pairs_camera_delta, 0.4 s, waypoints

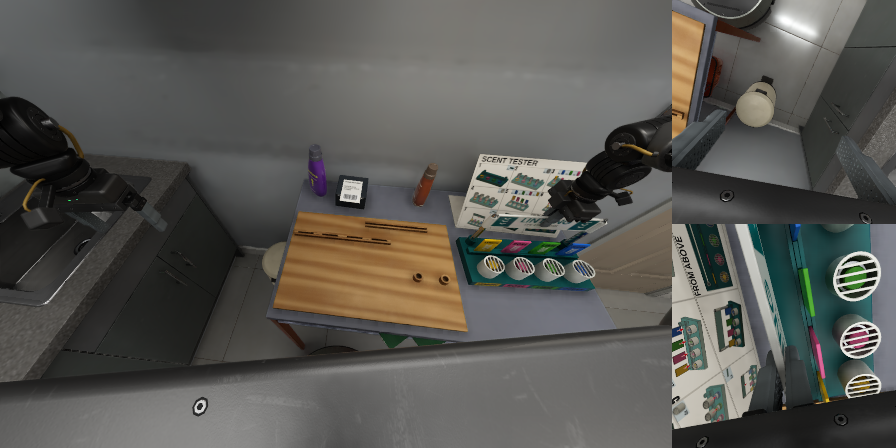R 630 -7 675, 0 57 82, -6 82 -57, 5. L -421 3 459, 0 58 82, -100 2 -2, 110. Base. Camera 714, 0 -58 -82

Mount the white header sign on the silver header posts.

R: position x=+1 y=+1 z=+1 rotation rx=-0.6 ry=-0.1 rz=-0.1 grip=+16 | L: position x=+3 y=-4 z=+2 rotation rx=-0.2 ry=-0.1 rz=+0.1 | base forward=+0 left=+0 turn_left=+0.1
